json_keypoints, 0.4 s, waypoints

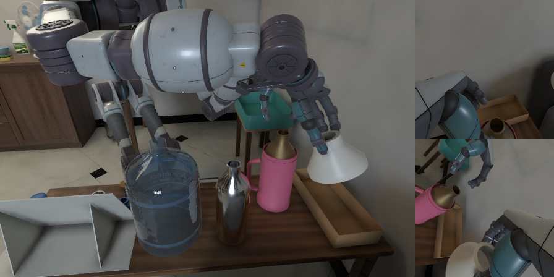R 949 106 416, 45 17 -87, -35 94 0, 55, tips 20 19 153, 30 95 155, 5 94 154. L 726 243 358, 39 -21 -90, -49 -87 -1, 70, tips 22 -12 153, 30 -102 155, 6 -102 155. Camera 1177 -389 696, -70 51 -50, 60 80 -2
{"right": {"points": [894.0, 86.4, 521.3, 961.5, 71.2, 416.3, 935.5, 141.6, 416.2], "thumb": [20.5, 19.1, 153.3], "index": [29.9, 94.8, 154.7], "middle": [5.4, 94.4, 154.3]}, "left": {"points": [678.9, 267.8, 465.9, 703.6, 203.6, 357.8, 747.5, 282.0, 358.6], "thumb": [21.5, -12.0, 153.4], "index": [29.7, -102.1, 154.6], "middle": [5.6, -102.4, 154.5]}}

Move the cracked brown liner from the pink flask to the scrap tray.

{"right": {"points": [894.0, 86.5, 521.3, 959.0, 78.3, 416.3, 938.2, 134.6, 416.3], "thumb": [22.5, 44.5, 149.1], "index": [29.2, 77.8, 151.7], "middle": [6.8, 84.8, 151.5]}, "left": {"points": [701.5, 260.0, 419.0, 730.0, 201.1, 311.6, 766.1, 267.1, 311.4], "thumb": [21.6, -20.1, 153.4], "index": [29.6, -94.1, 154.7], "middle": [5.6, -93.4, 154.6]}}
